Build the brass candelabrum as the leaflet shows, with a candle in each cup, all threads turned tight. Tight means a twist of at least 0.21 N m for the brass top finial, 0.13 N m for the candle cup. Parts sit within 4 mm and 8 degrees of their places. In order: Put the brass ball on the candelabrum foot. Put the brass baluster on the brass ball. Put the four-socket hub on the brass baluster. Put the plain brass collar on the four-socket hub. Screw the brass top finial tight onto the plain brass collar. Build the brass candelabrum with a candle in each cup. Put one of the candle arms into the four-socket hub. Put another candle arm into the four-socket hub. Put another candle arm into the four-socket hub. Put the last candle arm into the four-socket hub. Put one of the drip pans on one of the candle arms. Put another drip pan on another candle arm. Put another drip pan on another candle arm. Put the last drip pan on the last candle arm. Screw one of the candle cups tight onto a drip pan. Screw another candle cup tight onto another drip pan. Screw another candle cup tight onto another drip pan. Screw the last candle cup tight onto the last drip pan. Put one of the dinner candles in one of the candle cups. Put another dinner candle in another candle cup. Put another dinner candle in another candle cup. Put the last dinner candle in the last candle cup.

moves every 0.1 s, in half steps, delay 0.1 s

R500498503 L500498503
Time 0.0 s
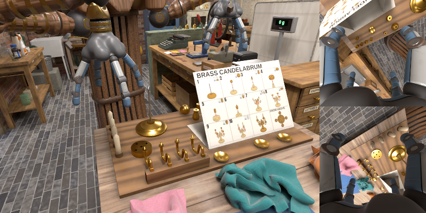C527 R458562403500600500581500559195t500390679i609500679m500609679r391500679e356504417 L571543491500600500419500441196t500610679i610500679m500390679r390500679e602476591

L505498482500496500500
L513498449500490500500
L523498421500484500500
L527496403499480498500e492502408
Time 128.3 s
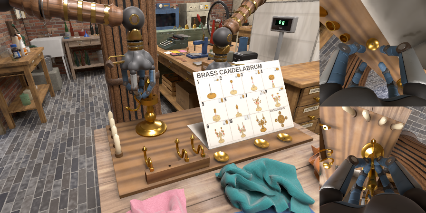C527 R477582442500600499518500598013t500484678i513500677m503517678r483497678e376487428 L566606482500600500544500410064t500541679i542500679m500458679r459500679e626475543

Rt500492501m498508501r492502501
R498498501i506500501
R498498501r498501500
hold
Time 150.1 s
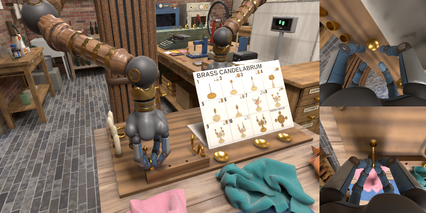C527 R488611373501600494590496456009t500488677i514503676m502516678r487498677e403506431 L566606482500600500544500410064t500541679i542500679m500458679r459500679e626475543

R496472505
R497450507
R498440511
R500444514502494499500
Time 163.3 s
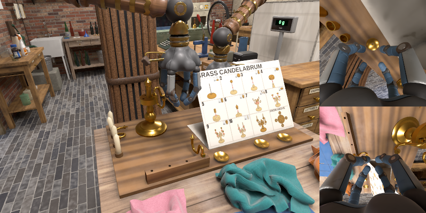C527 R515576410501600497556502583028t500476679i524500679m500524679r477500679e413481423 L566606482500600500544500410064t500541679i542500679m500458679r459500679e626475543

R525530470499576496500e537532511
R523532470497576495500e535532512
R524534471497576495500e538536515
R522536472499576496500e539534517
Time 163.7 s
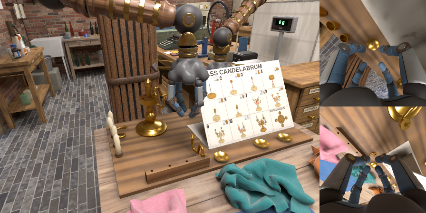C527 R521583402501600496592501538028t500476679i524500679m500524679r477500679e420487425 L566606482500600500544500410064t500541679i542500679m500458679r459500679e626475543

R520540473499574496500e541532517
R520540473497574495500e544532518
R520538476498572494500e543532519
R515530480499560496500
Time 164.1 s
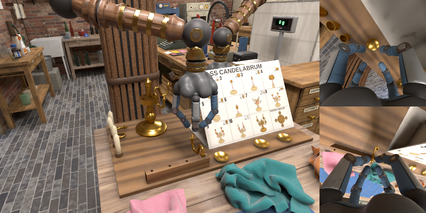C527 R527592396501600495598498482028t500476679i524500679m500524679r477500679e428494429 L566606482500600500544500410064t500541679i542500679m500458679r459500679e626475543

R508522487498542497500
R505510494498524497500
hold
hold
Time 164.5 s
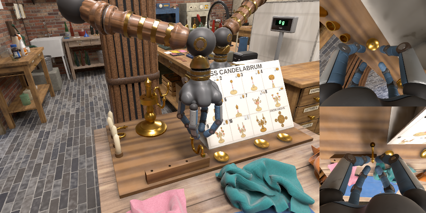C527 R529597393502600495589496455028t500476679i524500679m500524679r477500679e433498431 L566606482500600500544500410064t500541679i542500679m500458679r459500679e626475542

hold
hold
hold
R500520490t500498500i502500500m500502500r498500500
R505540479
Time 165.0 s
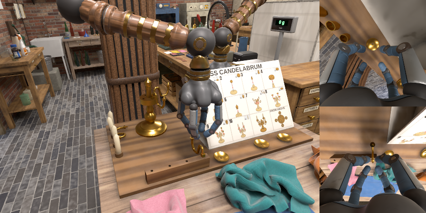C527 R529597393502600494589496455028t500476679i524500679m500524679r477500679e432498431 L566606482500600500544500410064t500541679i542500679m500458679r459500679e626475542

R505546482
R502542489
R499536496
R496526498
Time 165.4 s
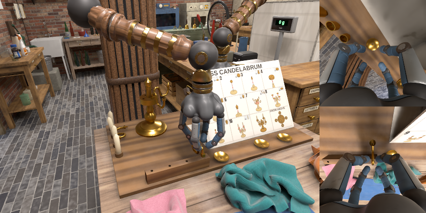C527 R531607389502600495590496456031t500474679i525500679m500526679r475500679e439503435 L566606482500600500544500410064t500541679i542500679m500458679r459500679e626475542

R496512501e517502507
R497502502
hold
hold
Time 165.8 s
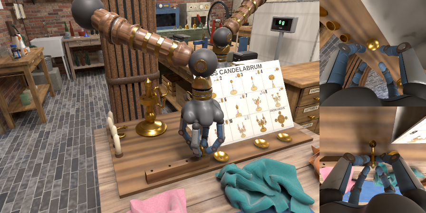C527 R531610388502600494589496456031t500474679i525500679m500526679r475500679e440504436 L566606482500600500544500410064t500541679i542500679m500458679r459500679e626475542

Rt500503500i497500500m500497500r503500500
Rt500505500i495500500m500495500r506500500
Rt500505500i495500500
Rt500505500i494500500m500495500r506500500
Rt500505500i494500500m500495500r506500500
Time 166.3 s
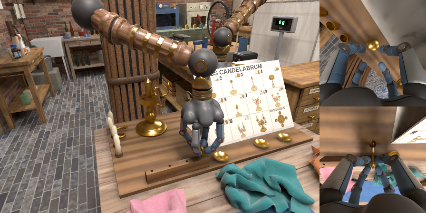C527 R531610389502600494589496456024t500479679i522500679m500522679r479500679e440504436 L566606482500600500544500410064t500541679i542500679m500458679r459500679e626475542

Rt500505500i494500500m500495500r506500500
Rt500501500i499500499m500494500r506500499
Rt500502499i495499498m500496498r504500498
Rt500506496i490499494m499491494r509500494
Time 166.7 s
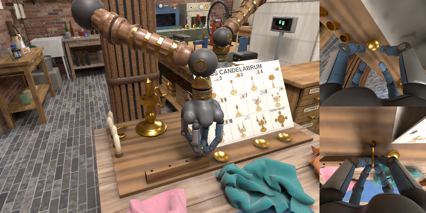C527 R531610388502600494589496456016t500482680i518501680m501518680r484500680e440504436 L566606482500600500544500410064t500541679i542500679m500458679r459500679e626475542

Rt500510494i485499492m499487491r514501491
Rt500510494i485498492m499486491r515501491
Ri488498493
hold
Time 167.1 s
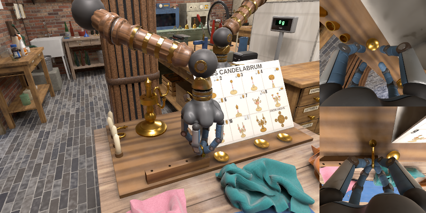C527 R531611388502600494589496456010t500486677i512502677m502516678r486498678e441504436 L566606482500600500544500410064t500541679i542500679m500458679r459500679e626475542

Rm498487493
hold
R497492507
R497474507
R497452507
R497438507
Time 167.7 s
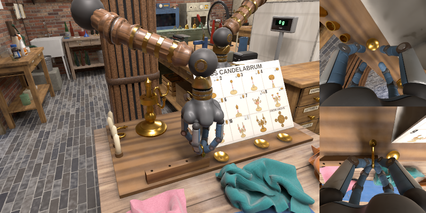C527 R531609388502600494590496456009t500486677i512503677m502515677r487498677e440503436 L566606482500600500544500410064t500541679i542500679m500458679r459500679e626475543

R499436508
R499432516501498502500e494466485
R501424526501496502500e493462483
R505412535503496500500e489460484
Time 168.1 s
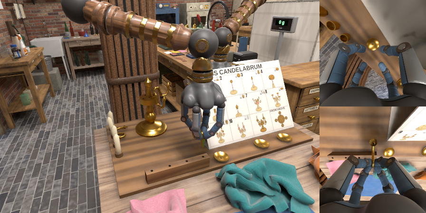C527 R531596391502600494590496456008t500487676i512502676m503514677r487497677e435497432 L566606482500600500544500410064t500541679i542500679m500458679r459500679e626475543

R506406547503494500500e491460484
R503406554503494500500e490460485
R499408557503494500500e491462487
R489414564504494502500e486464488
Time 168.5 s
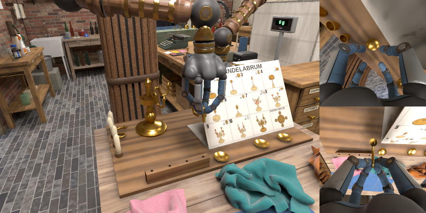C527 R532576400502600494591496460008t500487676i512502676m503514677r487497677e430488427 L566606482500600500544500410064t500541679i542500679m500458679r459500679e626475543

R477426572504494502500
R466442580504494502500
R453458587504494502500e463490492
R444476588504494502500e457498494
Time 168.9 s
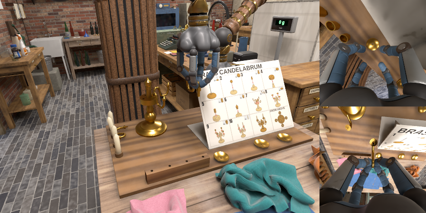C527 R528561415501600496593497464008t500487676i512502676m503514677r487497677e423482424 L566606482500600500544500410064t500541679i542500679m500458679r459500679e626475543

R437488588504494502500e453506496
R434496588504494502500e454510498
R434498588504494502500e456510499
R434502588504494502500e460512501
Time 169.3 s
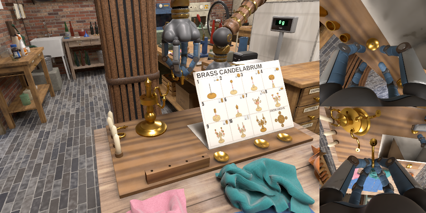C527 R516557434501600497595498468008t500487676i512502676m503514677r487497677e411482423 L566606482500600500544500410064t500541679i542500679m500458679r459500679e626475543

R433502586e458514503
R427508580504496502500e455518505
R421518572504494502500e449518507
R417528563504494502500
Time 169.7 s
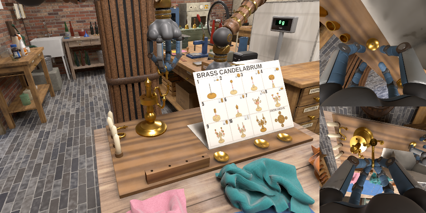C527 R501558452501600497596499472008t500487676i512502676m503514677r487497677e401485424 L566606482500600500544500410064t500541679i542500679m500458679r459500679e626475543

R413536554504494502500
R413542539504494502500
R417544529503494500500
R437536518503496500500
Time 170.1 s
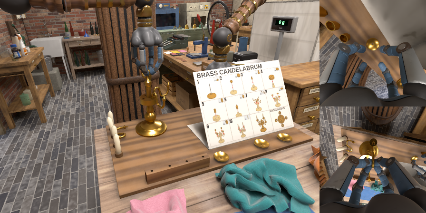C527 R483566463500600499597500476008t500487676i512502676m503514677r487497677e386490427 L566606482500600500544500410064t500541679i542500679m500458679r459500679e626475542

R460524509
R482510503501498502500e487496502
Re502490496
hold
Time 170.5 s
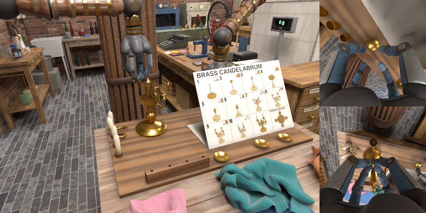C527 R474572465500600500598500478008t500487676i512502676m503514677r487497677e376493430 L566606482500600500544500410064t500541679i542500679m500458679r459500679e626475543

hold
R497498502
hold
hold
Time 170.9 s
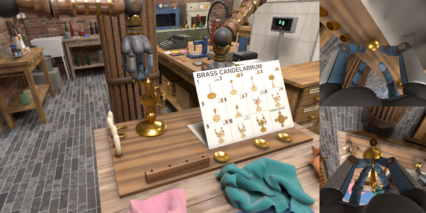C527 R474572465500600500598500479008t500487676i512502676m503514677r487497677e377492429 L566606482500600500544500410064t500541679i542500679m500458679r459500679e626475542

hold
hold
R512500482
R522502462501498502500
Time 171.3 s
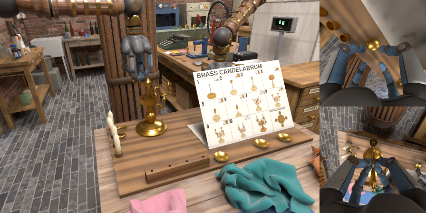C527 R474572465500600500598500479008t500487676i512502676m503514677r487497677e377492429 L566606482500600500544500410064t500541679i542500679m500458679r459500679e626475542

R525506458501496502500
R521508463
R513512476498498501500
R503514493
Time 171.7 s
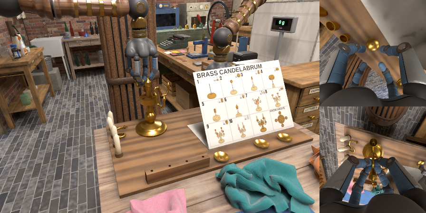C527 R480574456499600501598502481008t500487676i512502676m503514677r487497677e380491428 L566606482500600500544500410064t500541679i542500679m500458679r459500679e626475542

R498512501
R497508502
R497506502
R496506501
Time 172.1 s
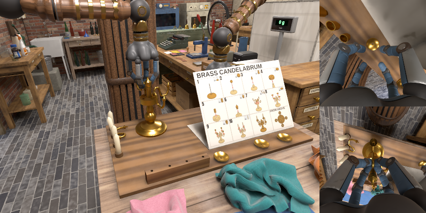C527 R480576456498600500598502481008t500487676i512502676m503514677r487497677e381493428 L566606482500600500544500410064t500541679i542500679m500458679r459500679e626475543

R497504500
hold
Rt500506497
hold
R497502502
R495502503
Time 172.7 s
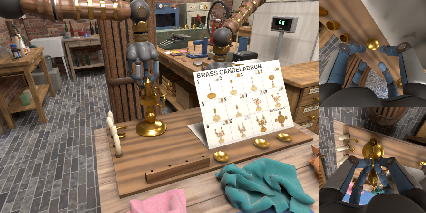C527 R480577456498600500598502481007t500487676i512501676m503514677r488496677e381493429 L566606482500600500544500410064t500541679i542500679m500458679r459500679e626475542

R495502506
R493502505
R496502501
R496502498
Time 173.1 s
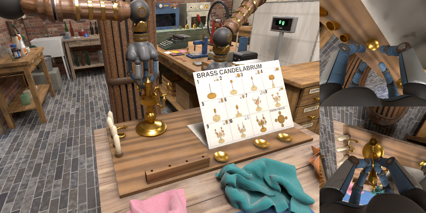C527 R480577456498600500598501481007t500487677i512501676m503514677r488496677e381493429 L566606482500600500544500410064t500541679i542500679m500458679r459500679e626475542

R498502497
R500502497
R502502499
R500502503
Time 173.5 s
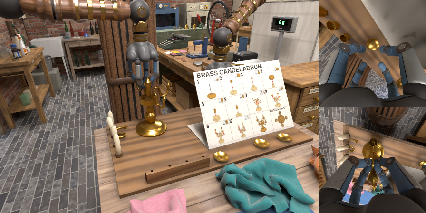C527 R480577455498600500598502481007t500487676i511501676m503514677r488496677e381493429 L566606482500600500544500410064t500541679i542500679m500458679r459500679e626475542

R499502506
R497502507
R495502506
R492502506
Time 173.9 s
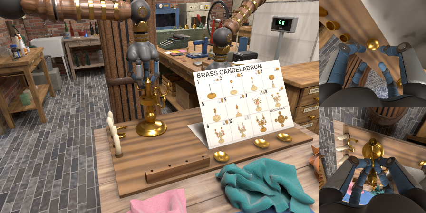C527 R480577456498600500598502481007t500487676i511501676m503514677r488496677e382493429 L566606482500600500544500410064t500541679i542500679m500458679r459500679e626475542

hold
hold
R497502500
hold
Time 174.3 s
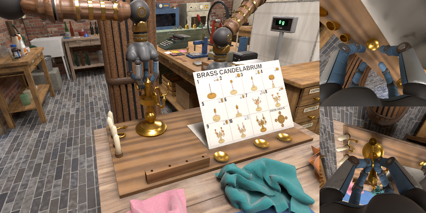C527 R480577456498600500598501481007t500487676i511501676m503514677r488496677e381493429 L566606482500600500544500410064t500541679i542500679m500458679r459500679e626475543

hold
hold
R496502505
R493502507
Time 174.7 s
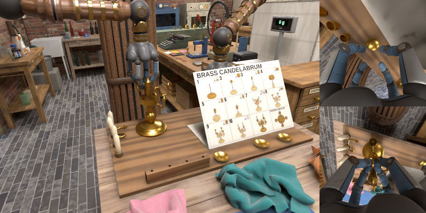C527 R480577456498600500598502481007t500487676i511501676m503514677r488496677e381493429 L566606482500600500544500410064t500541679i542500679m500458679r459500679e626475542

R492502506e497498500
R493502500e499494498
R495500496
R497500495
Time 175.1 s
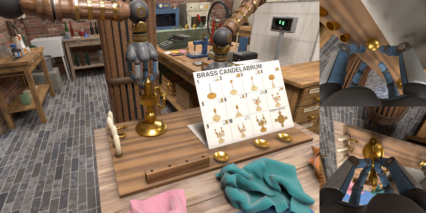C527 R479577456499600500598501481007t500487676i511501676m503514677r488496677e381493429 L566606482500600500544500410064t500541679i542500679m500458679r459500679e626475542

R499502496
R502502496
R503502498
R503502500
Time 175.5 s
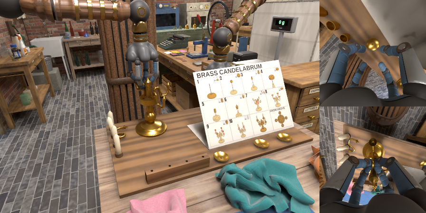C527 R480577455498600500598502481007t500487676i511500676m503514677r488496677e381492429 L566606482500600500544500410064t500541679i542500679m500458679r459500679e626475542

R502500503
R500500507
R499500508
R497500510
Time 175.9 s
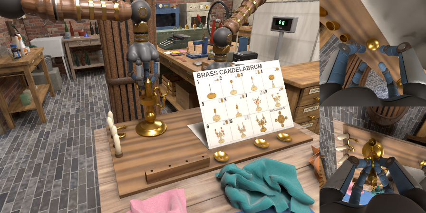C527 R481577455498600500598502481007t500487676i511500676m503514677r488496677e382493428 L566606482500600500544500410064t500541679i542500679m500458679r459500679e626475542

R494500509
R492500510
R493500507502500499500
R493500505
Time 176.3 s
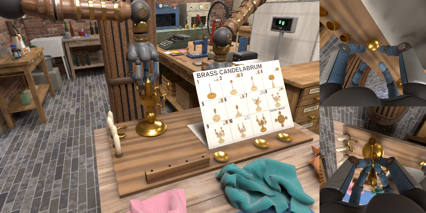C527 R480577456498600500598502481007t500487676i512500676m503514677r487496677e382493428 L566606482500600500544500410064t500541679i542500679m500458679r459500679e626475543

R496498501
R499498498
R499500498
hold
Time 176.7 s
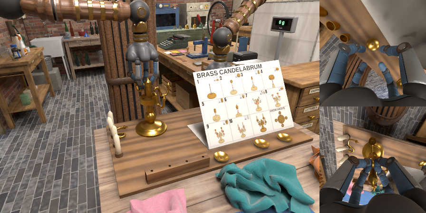C527 R480577456499600500598501481007t500487676i511500676m503514677r487496677e381493429 L566606482500600500544500410064t500541679i542500679m500458679r459500679e626475543

hold
R498508501 L508524497
R498518501 L520548493
R498520501 L519556496
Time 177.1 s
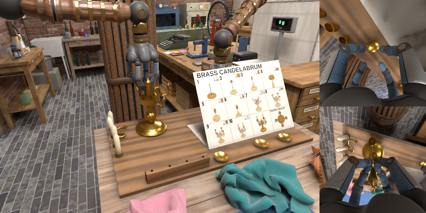C527 R480579456499600500598501481007t500487676i511500676m503514677r487496677e381493429 L568610482500600500544500410064t500541679i542500679m500458679r459500679e626476542

R497516502 L512550499
L503540500
R496502505 L498530501e492540506
L497516502e495532511
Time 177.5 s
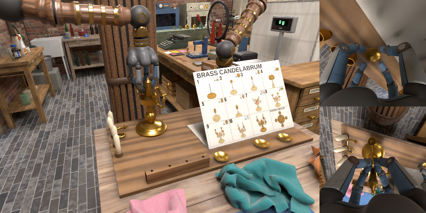C527 R480581455499600500598501481007t500487676i511500676m503514677r487497677e381495429 L570620481500600500544500410064t500541679i542500679m500458679r459500679e624483542

Le497514502
hold
hold
R497500502
R498496501
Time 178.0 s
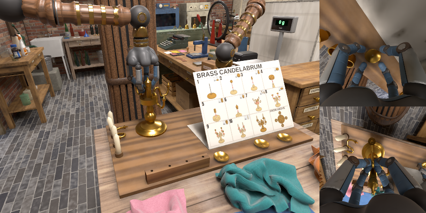C527 R480581455499600500598501481007t500487676i511500676m503514677r487497677e381495429 L570622481500600500544500410064t500541679i542500679m500458679r459500679e624487544

R498490501
R498480501
R497464502e500478493
R497454502e500470490
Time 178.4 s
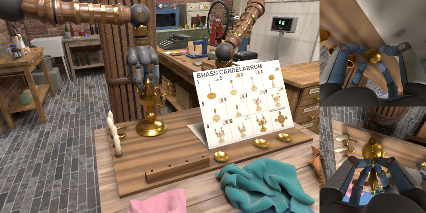C527 R480580455499600500598502481007t500487676i511500676m503514677r487496677e381494429 L570622481500600500544500410064t500541679i542500679m500458679r459500679e624487544

R489450505500496500500
R479452508500488500500
R460462513501464502500
R444474517501440502500
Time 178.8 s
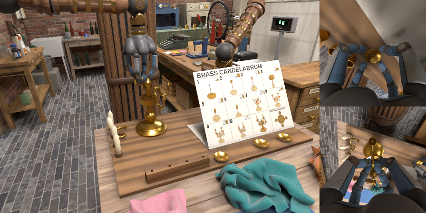C527 R478569456499600500599501485007t500487676i511500676m503514677r487497677e379488428 L570622481500600500544500410064t500541679i542500679m500458679r459500679e624487544

R436482510501428502500
R436488496501426502500e447442505
R445494470503426500500e452442509
R457500449503426500500e460446509
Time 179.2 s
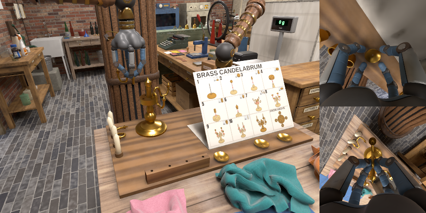C527 R466565458498600500594502535007t500487676i511500676m503514677r487497677e369477428 L570622481500600500544500410064t500541679i542500679m500458679r459500679e624487544

R479506442502426503500
R501512443501426502500
R525520448501428502500
R537524452501432502500
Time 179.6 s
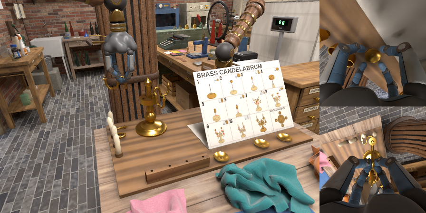C527 R461567446497600500560501580007t500487676i511500676m503514677r487497677e364468429 L570622481500600500544500410064t500541679i542500679m500458679r459500679e624487544

R535518466500448500500e547490484
R521510481500468500500e532494490
R507502493497486500500
R500498500497496500500
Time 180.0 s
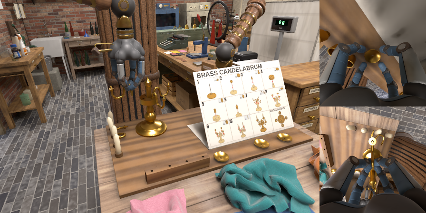C527 R468571437496600500525500597007t500487676i511500676m503514677r487497677e372466426 L570622481500600500544500410064t500541679i542500679m500458679r459500679e624487544

R497498502
hold
hold
hold
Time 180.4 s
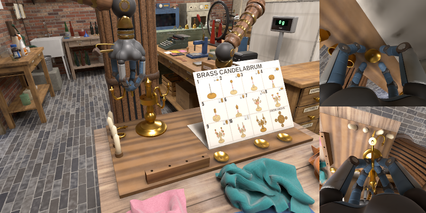C527 R468571437496600499523501597007t500487676i511500676m503514677r487497677e373466426 L570622481500600500544500410064t500541679i542500679m500458679r459500679e624487544

hold
hold
R518500515
R537502525500498500500
R544506528
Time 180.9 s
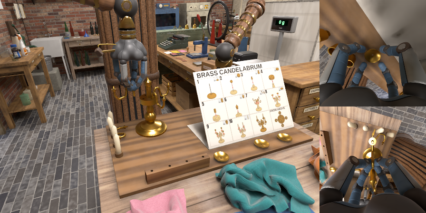C527 R471572439497600499523501597007t500487676i511500676m503514677r487497677e374466425 L570622481500600500544500410064t500541679i542500679m500458679r459500679e624487544

R536508524
R521512517
R507514507500500500500
R498512504
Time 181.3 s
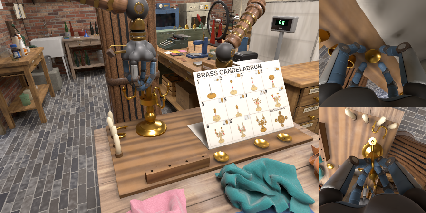C527 R478574443496600500522501597007t500487676i511500676m503514677r487497677e383470423 L570622481500600500544500410064t500541679i542500679m500458679r459500679e624487544

R497508502
R496506501
R498506501
Re506494498
